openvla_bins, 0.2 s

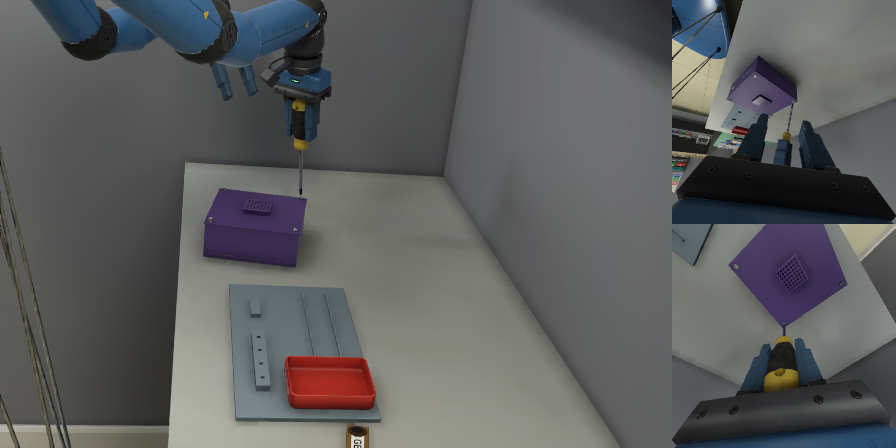R -64 -175 1676, -4 85 52, -87 -29 40, 31. L -192 -265 1783, 31 95 -7, 82 -23 52, 44. Base. Camera 735, 11 -91 -40

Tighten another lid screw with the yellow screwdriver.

129 128 128 133 54 83 0 128 128 128 128 128 128 120 128 128 128
